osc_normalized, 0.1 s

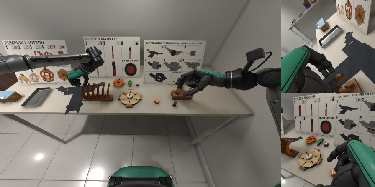R 423 -172 219, -12 75 -65, 99 17 1, 34, tips 15 13 124, 15 81 125, 7 43 74, -10 40 66, -22 39 59. L 546 338 128, 0 20 -98, -1 -98 -20, 16, tips 15 -31 124, 24 -62 126, 6 -62 125, -10 -40 66, -21 -39 60. Base. Head 0 40. Camera 142 0 488, 68 0 -74, 0 -100 0

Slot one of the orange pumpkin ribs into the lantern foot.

[-0.003, 0.000, -0.001, 0.000, 0.000, 0.000, 0.29, 0.000, 0.000, 0.000, 0.000, 0.000, 0.000, 0.000, 0.000, 0.000, 0.000, 0.000, 0.000, 0.000, 0.000, 0.000, 0.002, 0.004, -0.030, 0.000, 0.000, 0.000, 0.68, 0.000, 0.000, 0.000, 0.000, 0.000, 0.000, 0.000, 0.000, 0.000, 0.000, 0.000, 0.000, 0.000, 0.000, 0.000, 0.000, 0.000, 0.000, 0.000, 0.000]
